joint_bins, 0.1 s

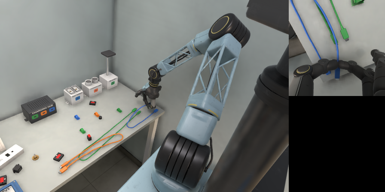R joints 81 52 42 109 123 -33 -159, 508 -491 53, 15 -5 -99, 90 -42 15, 0, tips 0 -9 158, 30 100 174, 0 12 161, -30 100 174. Torso joints 536. Base. Camera -37 425 879, 43 -69 -58, -79 -60 12

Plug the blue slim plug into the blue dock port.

129 125 127 135 118 143 130 0 128 128 128 128 126 129 128 128 128 128 126 129 128 128 128 128
